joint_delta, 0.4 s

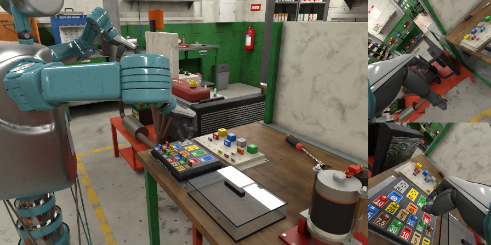R joints 113 55 -117 129 -137 67 -90, 488 -221 103, 8 -1 -100, 100 -4 8, 4, tips 15 33 125, 15 61 125, 7 43 72. L joints 98 47 -56 128 73 -109 71, 442 187 288, 0 0 -100, -100 0 0, 96, tips 15 12 123, 21 -106 124, 4 -106 125. Torso joints 287. Base. Camera 72 -958 480, 45 82 -36, 87 -49 -2

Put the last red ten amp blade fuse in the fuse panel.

R495480494296574349344499t500500499i500500500m499500502 L499500500500500500500500 B500500500
